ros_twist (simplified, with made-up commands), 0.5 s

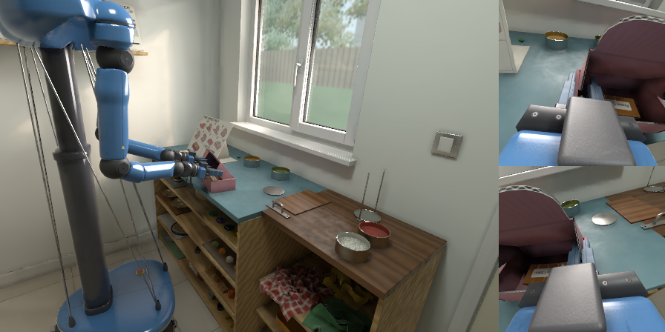R 500 -56 924, 97 3 -22, 4 -100 2, 7. L 492 142 923, 98 -1 -22, -1 -100 -2, 27. Base. Camera 92 -1262 1416, 40 85 -33, 91 -41 5

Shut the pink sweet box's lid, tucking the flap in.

right_twist: {linear: {x: 0.000, y: 0.000, z: 0.000}, angular: {x: 0.00, y: 0.00, z: 0.00}}
right_gripper: {position: 0.007}
left_twist: {linear: {x: -0.106, y: -0.004, z: 0.048}, angular: {x: 0.30, y: 0.20, z: -0.22}}
left_gripper: {position: 0.029}
cmd_vel: {linear: {x: 0.000, y: 0.000}, angular: {z: 0.000}}
